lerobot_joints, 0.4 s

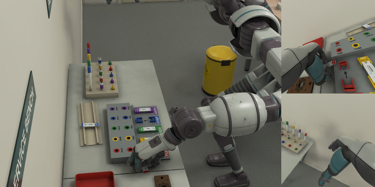R joints 142 52 -74 121 79 -96 66, 659 -160 283, 0 0 -100, 100 0 0, 119, tips 21 -14 152, 30 130 154, 6 130 155. L joints 123 97 -92 94 87 -43 17, 656 742 1, 12 -10 -99, -96 -27 -9, 6, tips 24 -39 132, 26 -76 136, 9 -54 84. Torso joints 287. Camera 792 1739 1014, -10 -82 -57, -99 11 1
{"right_j1.pos": 142.5, "right_j2.pos": 52.3, "right_j3.pos": -73.5, "right_j4.pos": 120.9, "right_j5.pos": 79.5, "right_j6.pos": -96.4, "right_j7.pos": 66.2, "right_grip.pos": 100, "right_thumb_x.pos": 21.3, "right_thumb_y.pos": -13.6, "right_thumb_z.pos": 151.9, "right_index_x.pos": 29.9, "right_index_y.pos": 129.6, "right_index_z.pos": 153.6, "right_middle_x.pos": 5.8, "right_middle_y.pos": 130.3, "right_middle_z.pos": 154.5, "left_j1.pos": 122.8, "left_j2.pos": 96.9, "left_j3.pos": -91.7, "left_j4.pos": 93.5, "left_j5.pos": 86.6, "left_j6.pos": -42.6, "left_j7.pos": 16.5, "left_grip.pos": 5, "left_thumb_x.pos": 24.4, "left_thumb_y.pos": -38.7, "left_thumb_z.pos": 132.4, "left_index_x.pos": 26.3, "left_index_y.pos": -75.5, "left_index_z.pos": 136.2, "left_middle_x.pos": 8.9, "left_middle_y.pos": -54.1, "left_middle_z.pos": 84.3, "t1.pos": 287.0}

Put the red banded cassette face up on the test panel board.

{"right_j1.pos": 142.5, "right_j2.pos": 52.3, "right_j3.pos": -73.5, "right_j4.pos": 121.0, "right_j5.pos": 79.5, "right_j6.pos": -96.4, "right_j7.pos": 66.3, "right_grip.pos": 100, "right_thumb_x.pos": 21.2, "right_thumb_y.pos": -13.5, "right_thumb_z.pos": 151.9, "right_index_x.pos": 30.0, "right_index_y.pos": 129.5, "right_index_z.pos": 153.6, "right_middle_x.pos": 5.7, "right_middle_y.pos": 130.2, "right_middle_z.pos": 154.5, "left_j1.pos": 123.6, "left_j2.pos": 100.1, "left_j3.pos": -88.1, "left_j4.pos": 97.1, "left_j5.pos": 86.9, "left_j6.pos": -46.9, "left_j7.pos": 16.4, "left_grip.pos": 0, "left_thumb_x.pos": 24.2, "left_thumb_y.pos": -41.3, "left_thumb_z.pos": 132.5, "left_index_x.pos": 27.6, "left_index_y.pos": -71.2, "left_index_z.pos": 134.4, "left_middle_x.pos": 8.9, "left_middle_y.pos": -55.2, "left_middle_z.pos": 79.6, "t1.pos": 287.0}
